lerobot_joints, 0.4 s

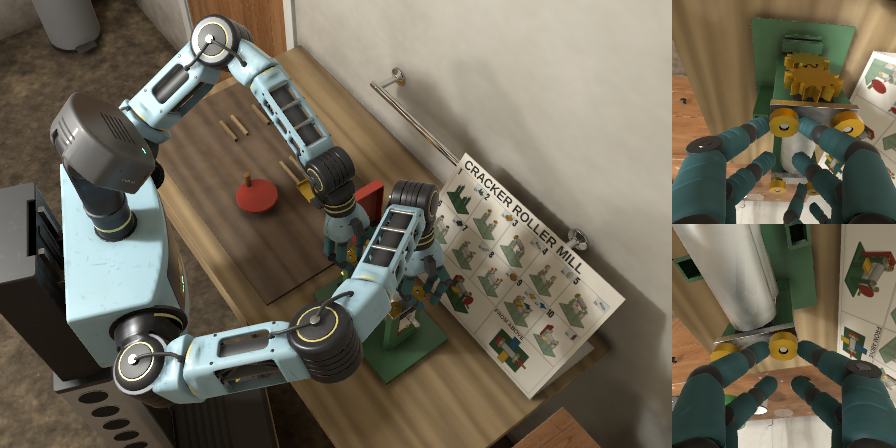R joints 108 18 -107 72 -85 99 -137, 553 -151 1016, 4 -34 -94, 99 13 -1, 22, tips 18 -19 131, 19 19 131, -19 14 130, -19 -14 130. L joints 130 15 -123 101 -54 47 93, 454 -40 1015, 14 -31 -94, 91 42 0, 22, tips 18 19 131, 19 -19 131, -19 -16 130, -19 16 130. Torso joints 676. Base. Camera 244 -688 2119, 15 55 -82, 96 -26 -1
{"right_j1.pos": 108.3, "right_j2.pos": 17.7, "right_j3.pos": -106.9, "right_j4.pos": 72.0, "right_j5.pos": -84.6, "right_j6.pos": 99.1, "right_j7.pos": -137.4, "right_grip.pos": 19, "right_thumb_x.pos": 18.1, "right_thumb_y.pos": -19.3, "right_thumb_z.pos": 131.1, "right_index_x.pos": 18.6, "right_index_y.pos": 18.6, "right_index_z.pos": 131.2, "right_middle_x.pos": -18.6, "right_middle_y.pos": 14.5, "right_middle_z.pos": 130.1, "right_ring_x.pos": -18.6, "right_ring_y.pos": -14.1, "right_ring_z.pos": 130.3, "left_j1.pos": 129.8, "left_j2.pos": 15.0, "left_j3.pos": -122.5, "left_j4.pos": 101.2, "left_j5.pos": -54.0, "left_j6.pos": 47.2, "left_j7.pos": 92.5, "left_grip.pos": 19, "left_thumb_x.pos": 18.2, "left_thumb_y.pos": 18.9, "left_thumb_z.pos": 131.2, "left_index_x.pos": 18.6, "left_index_y.pos": -18.9, "left_index_z.pos": 131.5, "left_middle_x.pos": -18.6, "left_middle_y.pos": -15.6, "left_middle_z.pos": 130.4, "left_ring_x.pos": -18.6, "left_ring_y.pos": 15.5, "left_ring_z.pos": 130.4, "t1.pos": 675.5, "forward.pos": 0.0, "left.pos": 0.0, "turn_left.pos": 0.0}

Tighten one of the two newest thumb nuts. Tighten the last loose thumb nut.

{"right_j1.pos": 107.1, "right_j2.pos": 15.2, "right_j3.pos": -106.7, "right_j4.pos": 65.9, "right_j5.pos": -81.7, "right_j6.pos": 102.5, "right_j7.pos": -126.6, "right_grip.pos": 4, "right_thumb_x.pos": 18.1, "right_thumb_y.pos": -6.9, "right_thumb_z.pos": 126.7, "right_index_x.pos": 18.6, "right_index_y.pos": 1.7, "right_index_z.pos": 124.7, "right_middle_x.pos": -18.6, "right_middle_y.pos": 1.4, "right_middle_z.pos": 124.6, "right_ring_x.pos": -18.6, "right_ring_y.pos": -2.3, "right_ring_z.pos": 124.8, "left_j1.pos": 124.5, "left_j2.pos": 17.2, "left_j3.pos": -118.2, "left_j4.pos": 98.2, "left_j5.pos": -53.1, "left_j6.pos": 52.2, "left_j7.pos": 75.9, "left_grip.pos": 4, "left_thumb_x.pos": 18.2, "left_thumb_y.pos": 7.1, "left_thumb_z.pos": 126.7, "left_index_x.pos": 18.6, "left_index_y.pos": -1.4, "left_index_z.pos": 124.0, "left_middle_x.pos": -18.6, "left_middle_y.pos": -2.9, "left_middle_z.pos": 125.1, "left_ring_x.pos": -18.6, "left_ring_y.pos": 2.4, "left_ring_z.pos": 125.2, "t1.pos": 675.5, "forward.pos": 0.0, "left.pos": 0.0, "turn_left.pos": 0.0}
